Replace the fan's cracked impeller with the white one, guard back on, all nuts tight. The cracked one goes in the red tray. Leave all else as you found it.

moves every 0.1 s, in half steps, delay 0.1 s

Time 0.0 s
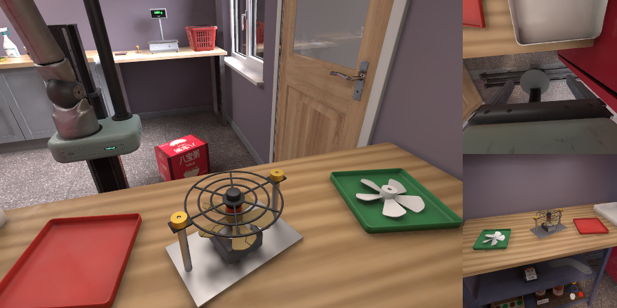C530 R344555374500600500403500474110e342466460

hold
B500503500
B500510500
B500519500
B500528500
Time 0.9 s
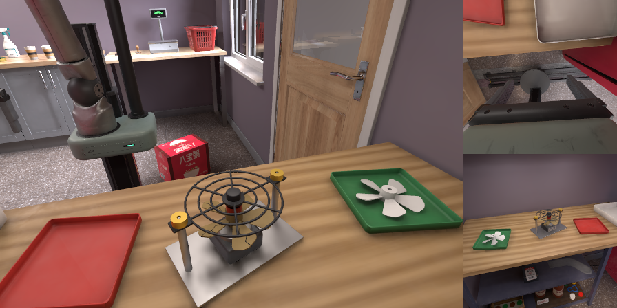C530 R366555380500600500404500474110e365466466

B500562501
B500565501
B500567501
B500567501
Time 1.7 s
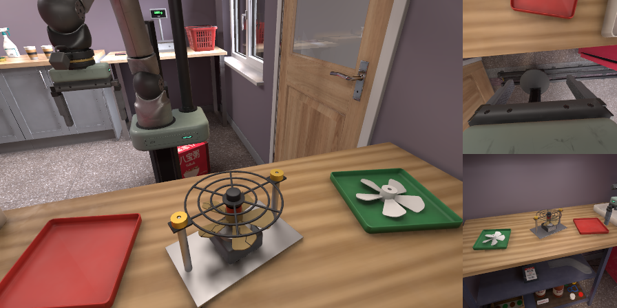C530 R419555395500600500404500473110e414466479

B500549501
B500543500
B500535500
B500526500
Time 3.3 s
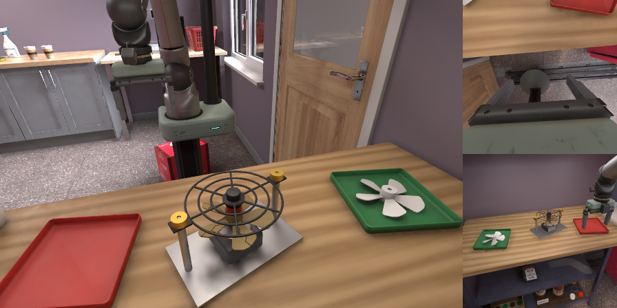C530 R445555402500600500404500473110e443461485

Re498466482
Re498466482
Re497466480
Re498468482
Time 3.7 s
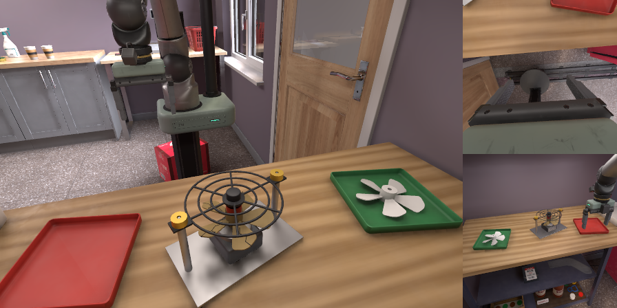C530 R446556402500600500404500473110e443454481

Re497472483
Re498476485
R500498500e499478487
Re499484491
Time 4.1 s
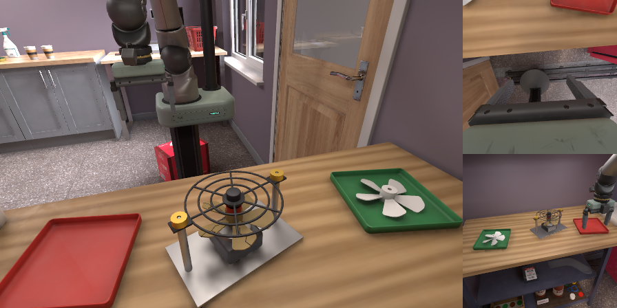C530 R446556402500600500404500473110e442447477

hold
hold
hold
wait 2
R512500485500498500500
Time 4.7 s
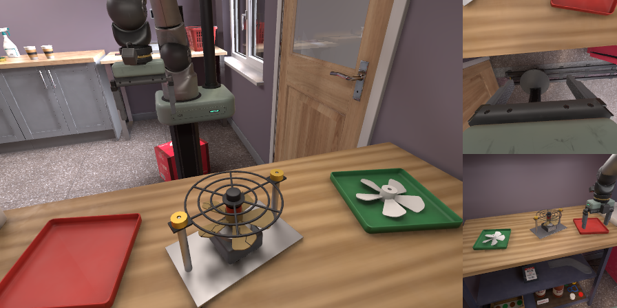C530 R446555402500600500404500473110e442445476

R528502466500496500489
R545504444500492500500
R558504429500490500478
R566504420500488500500
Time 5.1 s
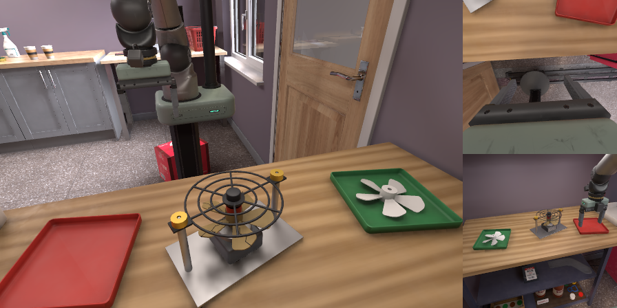C530 R453556393500600500405500469084e444449466

R569504418500486500477
R569504418500484500500
R567506419500484500486
R566506417497484499500
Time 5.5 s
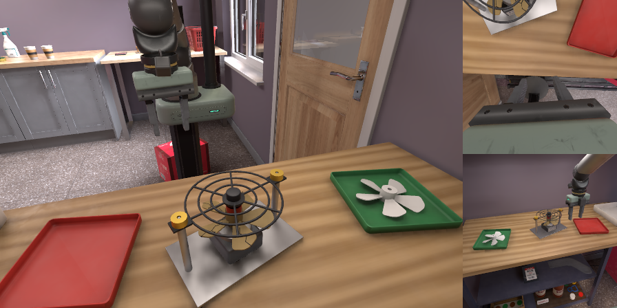C530 R466557377500600501408500460054e448456455

R568504416497484499500
R569504418500484500500
R567506419500486500500
R564504421497488499500
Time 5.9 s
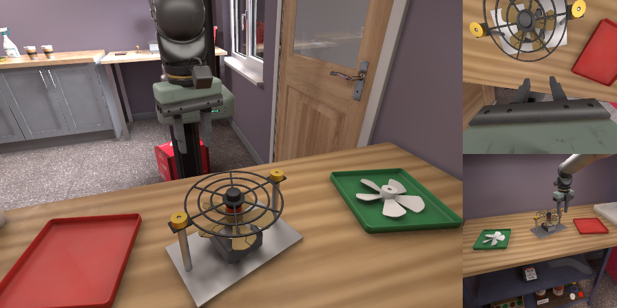C530 R482558359500600501414500449040e455470439

R562504425497490499500
R552504435499492498500
R540502450
R526500465
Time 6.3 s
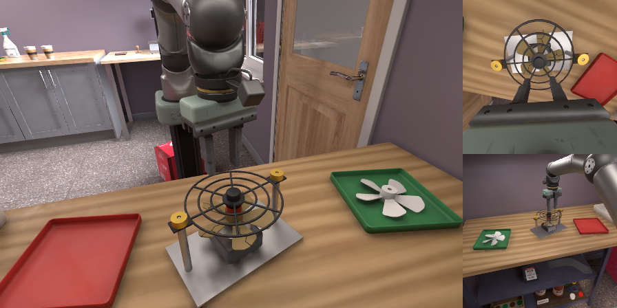C530 R495559343500600501418500442040e464489427

R517500478498500501500
hold
hold
R499498498
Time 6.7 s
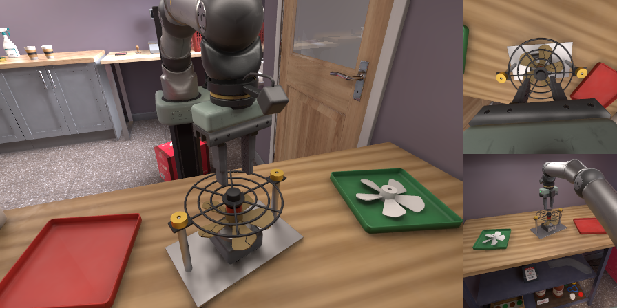C530 R499559338500600500419500442040e469500423

hold
hold
hold
R496516500500500500503
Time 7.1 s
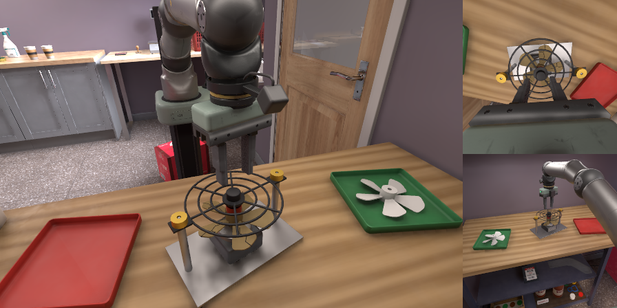C530 R499559337500600500419500442040e469501423

R494532501500502500504
R496538500500504500500
R498538501
R500532500
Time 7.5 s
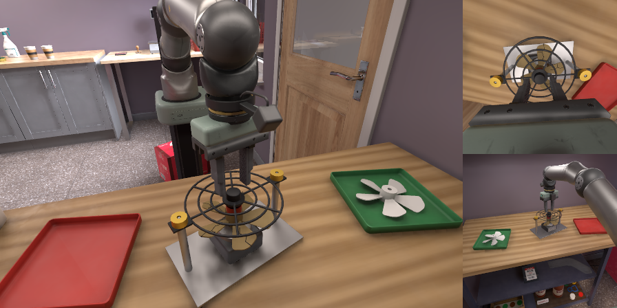C530 R498566338500600500418500443042e468500422

R500520500
hold
R500502500
hold
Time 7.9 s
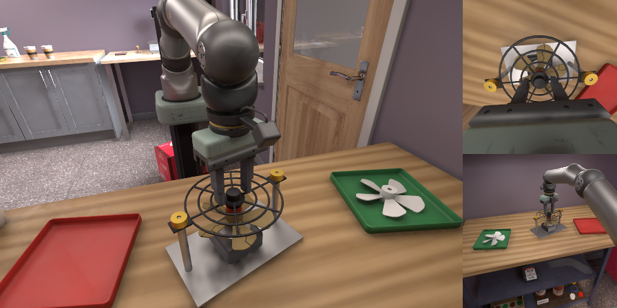C530 R498569338500600500418500443044e468501422

R500500500500502500460
R500500500500502500460
R500500500500500500465
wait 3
R497500507500504500500
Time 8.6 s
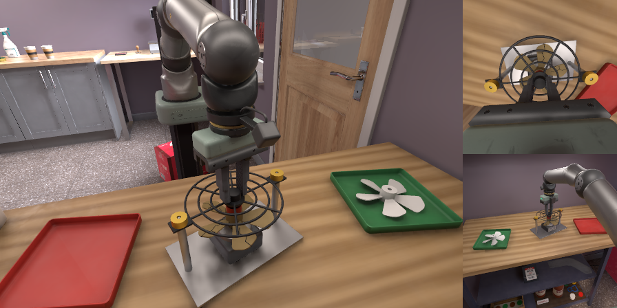C530 R498570338500600500417500444024e468501422

R493500516500510500500
R491500527500518500500
R489500535503520501500
R490504537507516500500
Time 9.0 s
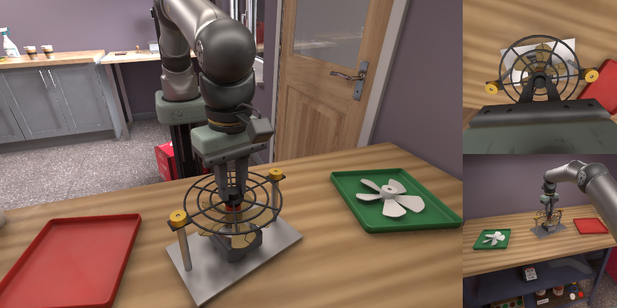C530 R497569339501600497413499450024e466495424

R494510536508514502500
R498512532
R501516528
hold
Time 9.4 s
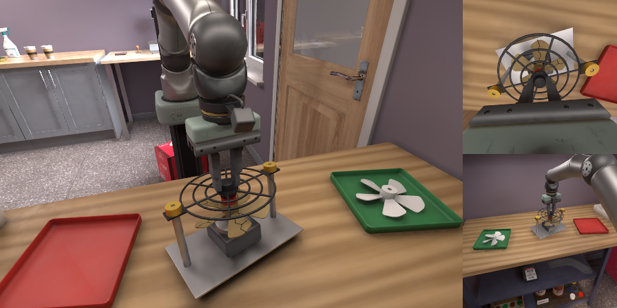C530 R495567343500600497409499459024e465488427

R505518523
R505518520
hold
hold
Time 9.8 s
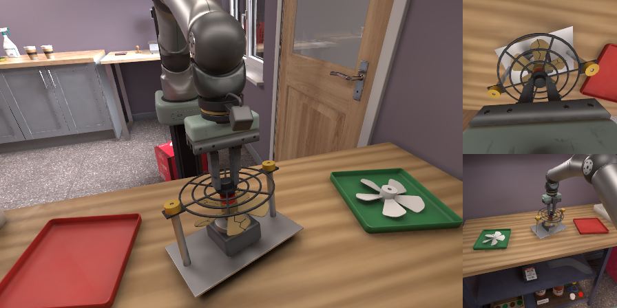C530 R495567343500600497409499459024e464487428

R505518527507506500500
R503518536507514500500
R502520538510516501500
R506520536510514501500
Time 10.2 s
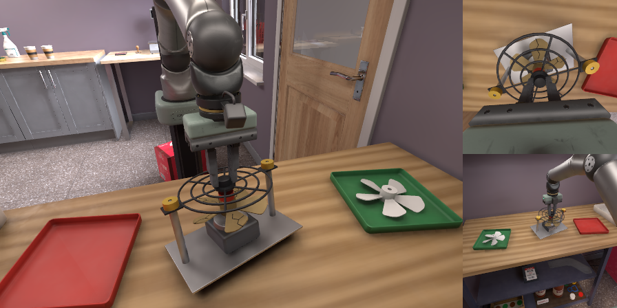C530 R494567346500600497406499467024e464484430

R504518530
R504518526
R504518521507500500500
hold
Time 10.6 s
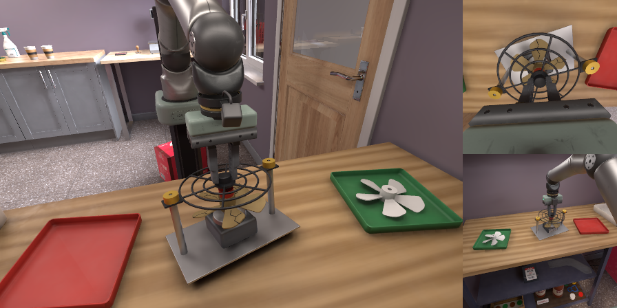C530 R494567348500600497405499470024e464483431

hold
hold
hold
R503518524
R500518531
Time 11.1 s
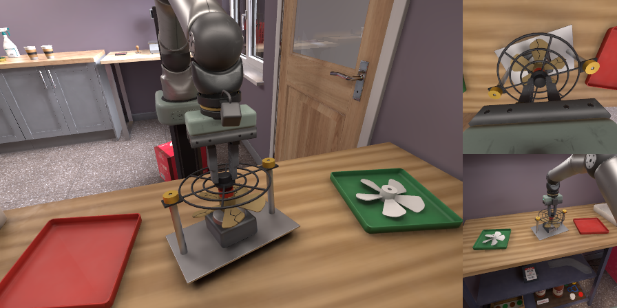C530 R494567348500600497405499470024e464482431

R500518531
R504520526
R508520516
R511522507
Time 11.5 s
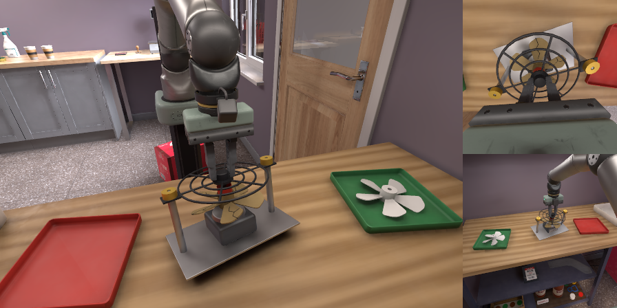C530 R493567349501600496405499470024e463480432

R513520499
R512520497
R510516496
R510512496
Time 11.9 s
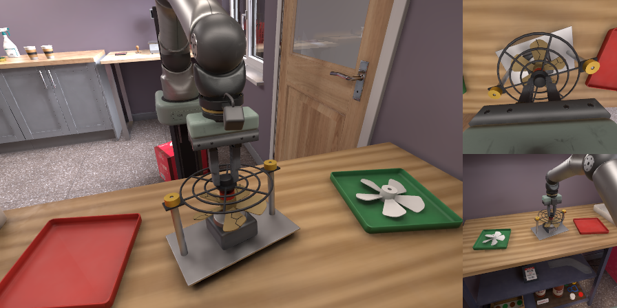C530 R495568346500600498405499470024e465485429

R507510500
R505506504
hold
R501504509
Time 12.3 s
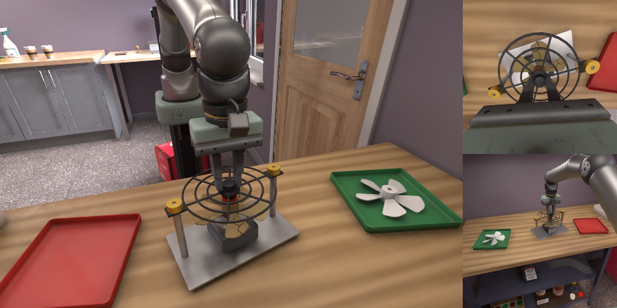C530 R496569344499600498405499470024e466488428

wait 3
R499496510
R499490510504502500500
R501484509503506498500
R501478509502512499500
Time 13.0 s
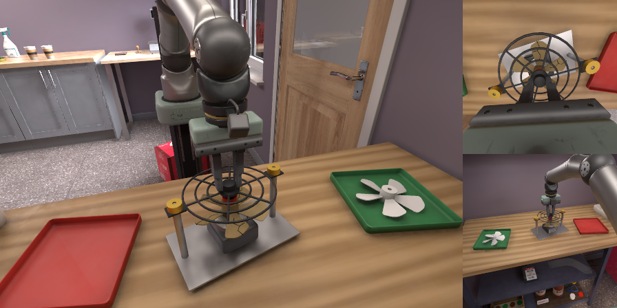C530 R496569344500600499405499470024e466488428

R501476506502510499500
R505476504499506498500
R503480501
R504490500
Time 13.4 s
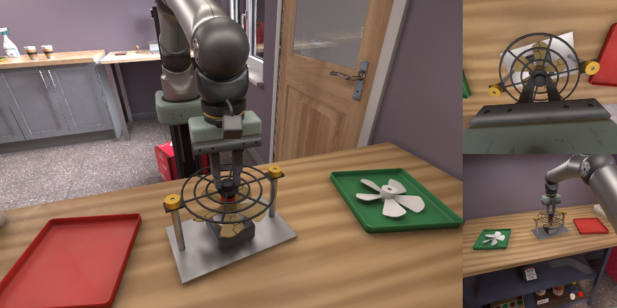C530 R495568346500600501403500476024e466488428

R504500500
R504504500
R504508500
R504510500
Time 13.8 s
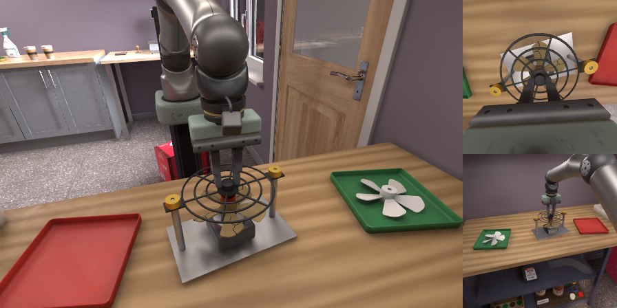C530 R495568346500600500403500476024e466488428

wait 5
R502502499500500500500
hold
hold
hold
R500500500
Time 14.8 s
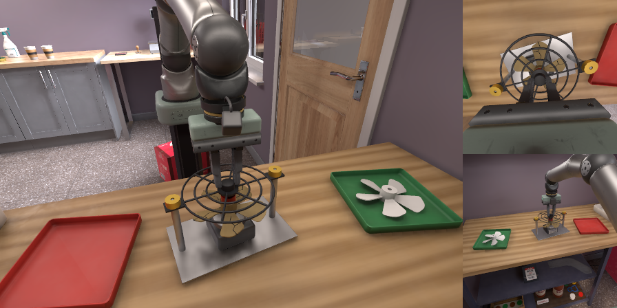C530 R495568346500600500403500476024e466488428

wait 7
R500500500500500500519
hold
hold
hold
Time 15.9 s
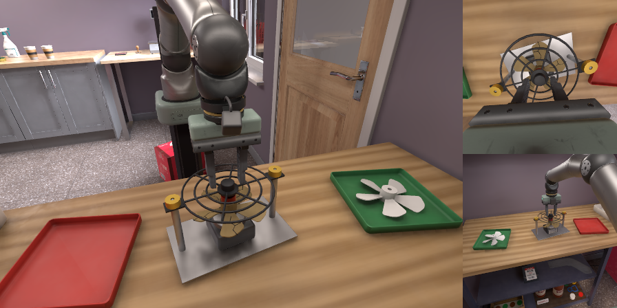C530 R495568346500600500403500476043e466487428

R500498500
R503488501500506500500
R503476501500518500500
R496468498500552500500
R489464493500588500500
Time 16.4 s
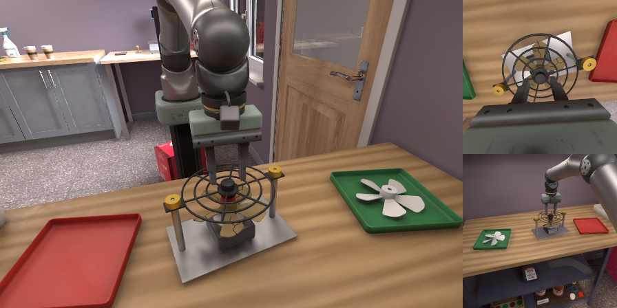C530 R496565346500600500402500483043e466487429

R480472491500602500500
R477482489500606500497
R473490486500608500500
R473496486500608500500
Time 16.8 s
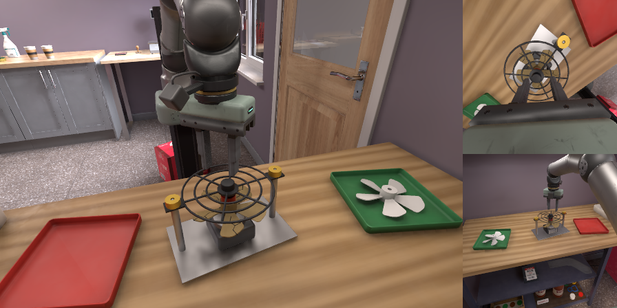C530 R492559344500600500415500553040e468486430

R474500488500606500500
R472500489500606500500
R471500487500606500500
R473502486500606500500
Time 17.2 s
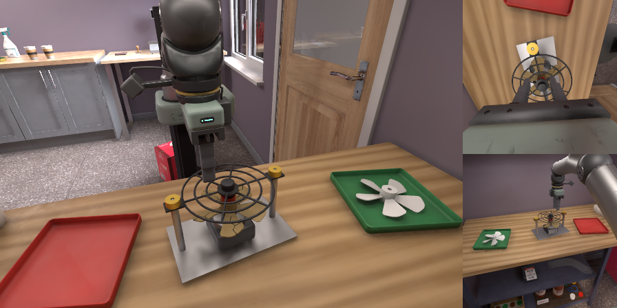C530 R485559341500600500492500600040e469488429

R471504487500606500500
R470502486500606500500
R466502483500606500500
R463504483500600500500
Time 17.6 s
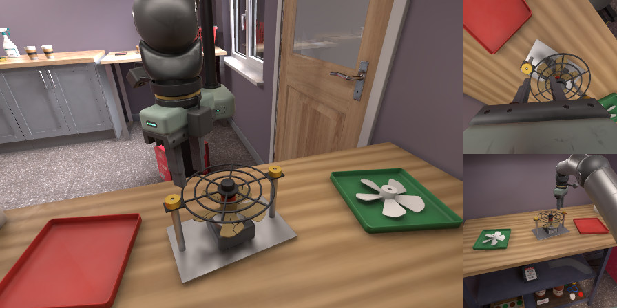C530 R480559338500600500559500581040e469491427

R468502487500564500500
R478500490498522501500
R490500495498504501500
hold
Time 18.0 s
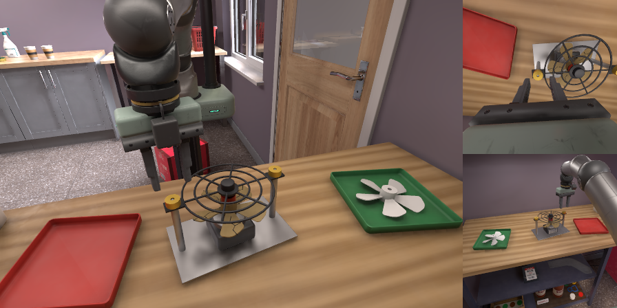C530 R473560335500600500590500543040e467494425

hold
hold
R500500500
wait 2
R500516500
R499530498
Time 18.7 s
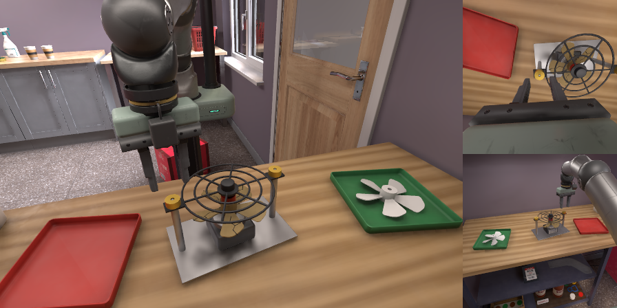C530 R473560335500600499590500543040e467494425

R499538498
R500538500
R500530500
R500520500
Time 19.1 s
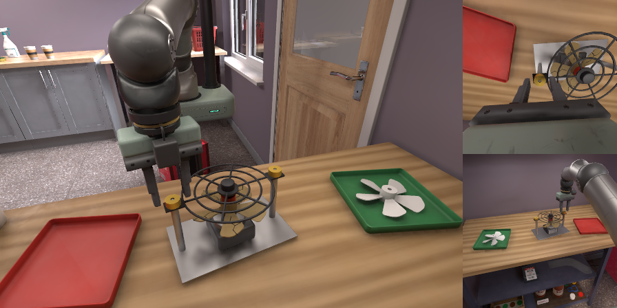C530 R472568334500600500590500543040e468496424

R500508500
hold
R500498500502500499460
hold
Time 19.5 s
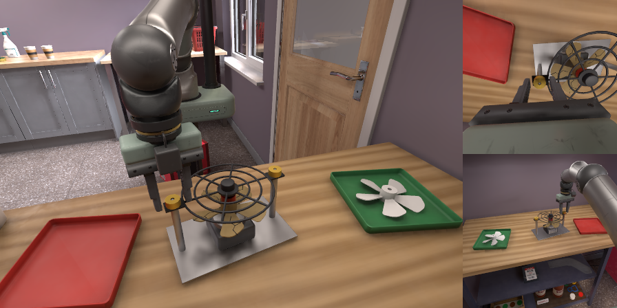C530 R473570334500600500590500543040e468497424

hold
hold
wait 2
R500500500498450501500
R500500500498400501500
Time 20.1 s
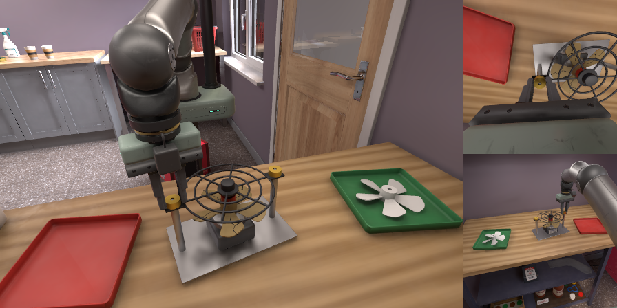C530 R472569334500600500588500548025e468497424

R500500500500384500500
R500500500500384500500
R500500500500384500500
R500500500500382500500
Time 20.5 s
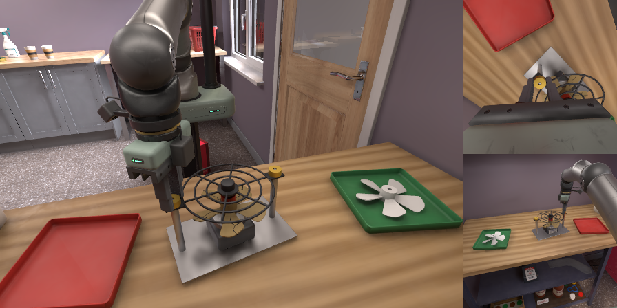C530 R472569334500600500519500598025e465496423

R500500500500382500500
R500500500500384500500
R500500500500384500500
R500500500500382500500
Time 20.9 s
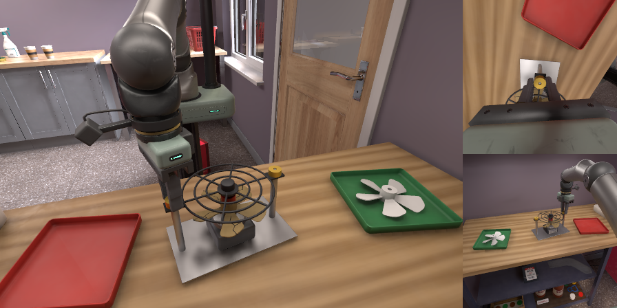C530 R472569334500600500435500576025e461496423

R500500500500382500500
R500500500500382500500
R500500500502382499500
R500500500502384499500
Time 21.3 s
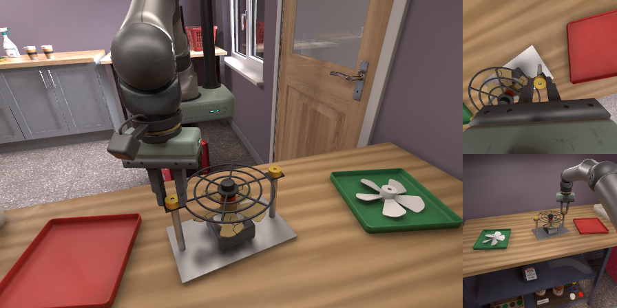C530 R472569334500600500400500496025e458495422

R500500500500384500500
R500500500500384500500
R500500500500384500500
R500500500500382500500
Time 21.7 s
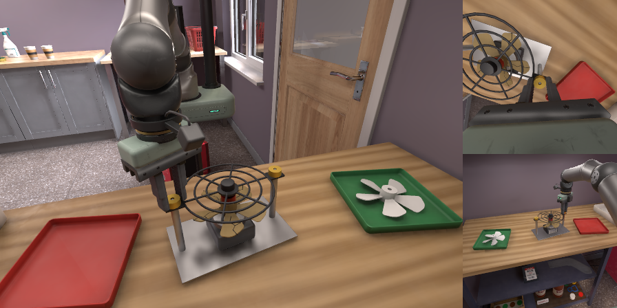C530 R472569334500600500440500420025e454496422

R500500500500382500500
R500500500500384500500
R500500500502384499500
R500500500502382499500
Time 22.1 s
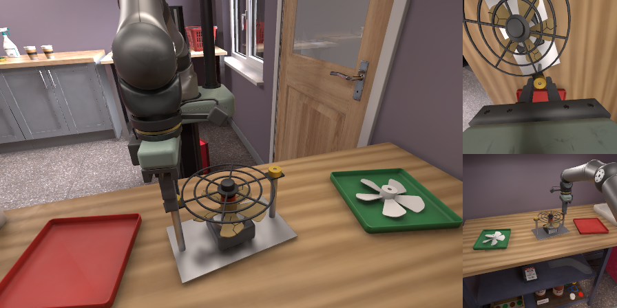C530 R472569334500600500536500407025e450497421

R500500500500382500500
R500500500500390500510
R500500500500432500508
hold
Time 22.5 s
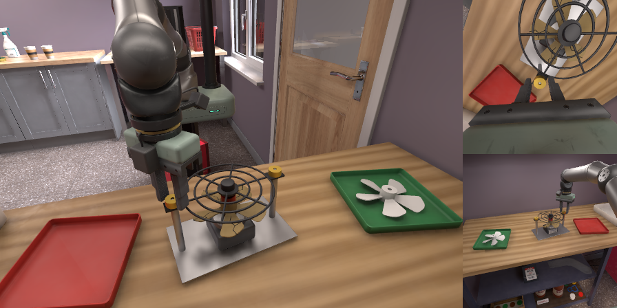C530 R472569334500600500588500453034e448498420

hold
R500500500500508500500
R500500500500550500500e499502498
R500500500500594500500
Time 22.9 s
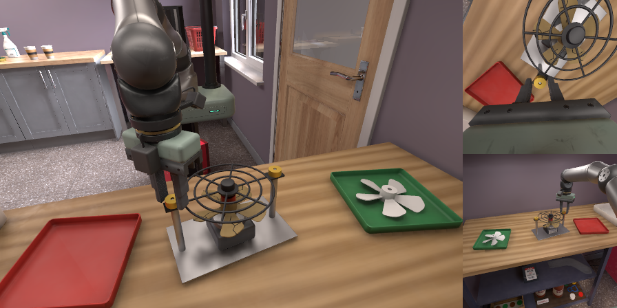C530 R472569334500600500586500450033e448498420

R500502500500614500500
R502500499500616500500
R500500500500616500500
R498500501500618500500
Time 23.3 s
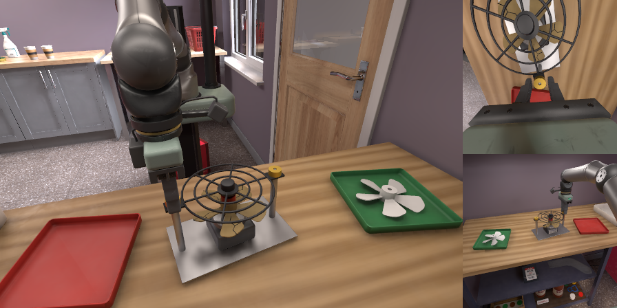C530 R472569334500600500519500402033e450497421

R500498500500618500500
R500498500500618500500
R500500500500616500500
R500502500500616500500
